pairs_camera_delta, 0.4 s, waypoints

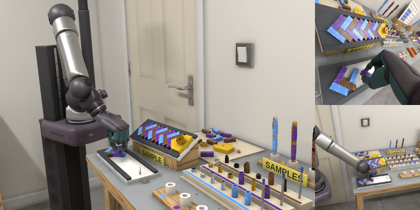R -130 147 1128, 5 97 22, 95 3 -31, 3, tips 16 33 124, 16 58 125, 6 45 63, -10 43 56, -22 42 51. Base. Camera 1295, -4 -97 -22

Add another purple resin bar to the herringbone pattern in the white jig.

position x=-1 y=+16 z=+19 rotation rx=+0.2 ry=+2.5 rz=+0.6 grip=-3 thumb thumb_x=+2 thumb_y=+12 thumb_z=-4 index index_x=+2 index_y=-12 index_z=-4 middle middle_x=+0 middle_y=+0 middle_z=+0 ring ring_x=+0 ring_y=-1 ring_z=+0 little little_x=+0 little_y=+0 little_z=+0 | base forward=+0 left=+0 turn_left=+0.0
